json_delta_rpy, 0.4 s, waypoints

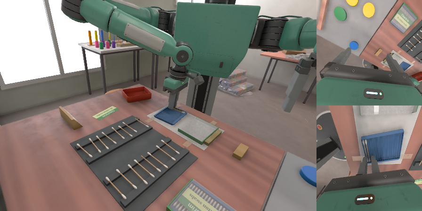R 356 -79 23, -2 -7 -100, 96 -27 0, 13. L 598 258 212, 0 0 -100, 0 -100 0, 110. Camera 946 56 351, -83 -28 -49, -35 94 6

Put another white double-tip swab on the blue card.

{"right": {"position": {"x": 2.4, "y": -0.7, "z": 7.3}, "rotation": {"roll": 0.4, "pitch": -0.2, "yaw": -0.5}, "grip": 0.11}, "left": {"position": {"x": -0.1, "y": 0.2, "z": 0.0}, "rotation": {"roll": 0.0, "pitch": -0.1, "yaw": 0.0}}}
